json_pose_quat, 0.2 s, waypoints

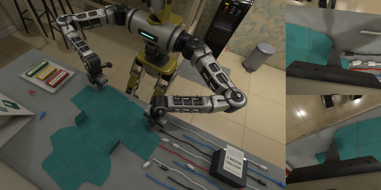R 373 -132 871, 0 -1 -100, 1 100 -1, 0. L 377 250 871, 0 1 -100, 1 100 1, 0. Base. Camera 684 328 1579, -49 -26 -83, -57 82 8
{"right": {"position": [0.373, -0.132, 0.871], "rotation": [0.001, -0.007, -1.000, 0.004], "gripper": 0.000}, "left": {"position": [0.377, 0.250, 0.871], "rotation": [0.002, -0.006, -1.000, -0.006], "gripper": 0.000}, "base": [0.000, 0.000, 0.000]}

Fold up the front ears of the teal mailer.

{"right": {"position": [0.373, -0.114, 0.906], "rotation": [0.000, -0.010, -1.000, -0.002]}, "left": {"position": [0.377, 0.232, 0.905], "rotation": [0.000, -0.013, -1.000, 0.000]}}
